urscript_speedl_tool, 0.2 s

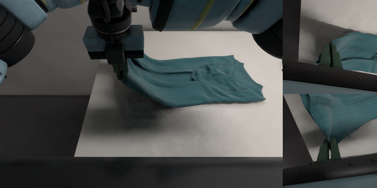R -51 248 223, 0 100 0, 100 0 4, 6. L -69 248 430, 1 100 0, 100 -1 5, 4. Base. Head 0 57. Camera 1228, 0 84 54, 100 0 0

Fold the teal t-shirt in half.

speedl(in_tool([0.000, 0.000, 0.000, 0.00, 0.00, 0.00]), a=5) # right
rq_move(246) # right
speedl(in_tool([0.000, 0.000, 0.000, 0.00, 0.00, 0.00]), a=5) # left
rq_move(245) # left
set_base([0.003, -0.038, 0.00])
set_head([0.00, 0.00])
